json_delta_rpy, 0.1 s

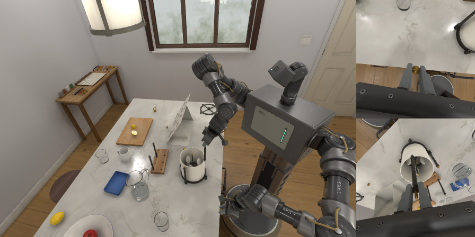R 411 -187 366, 13 -33 -94, 93 37 0, 14. L 526 93 185, 30 -38 -88, -78 -62 0, 16. Base. Camera 859 358 1153, -36 -68 -64, -84 53 -9

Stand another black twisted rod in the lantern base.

{"right": {"position": {"x": -0.4, "y": 0.7, "z": -18.6}, "rotation": {"roll": 0.0, "pitch": 0.0, "yaw": 0.3}, "grip": 0.00}, "left": {"grip": 0.00}}
